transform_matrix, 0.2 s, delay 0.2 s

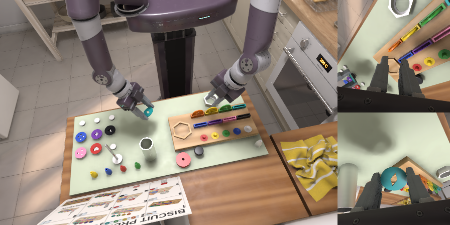R 389 -211 115, 23 46 -86, -83 55 7, 45. L 426 33 165, -18 -35 -92, 79 51 -35, 22. Base. Camera 824 -169 776, -53 5 -85, 19 98 -6
right matrix: -0.508 -0.831 0.227 0.389 -0.698 0.552 0.456 -0.211 -0.504 0.073 -0.860 0.115; gripper: 0.045
left matrix: -0.586 0.790 -0.179 0.426 0.788 0.506 -0.350 0.033 -0.186 -0.347 -0.919 0.165; gripper: 0.022
base: 0.000 0.000 0.000

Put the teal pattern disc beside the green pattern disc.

right matrix: -0.234 -0.943 0.237 0.424 -0.637 0.332 0.696 -0.108 -0.735 0.012 -0.678 0.130; gripper: 0.042
left matrix: -0.917 0.344 -0.204 0.444 0.397 0.719 -0.571 -0.033 -0.050 -0.604 -0.796 0.175
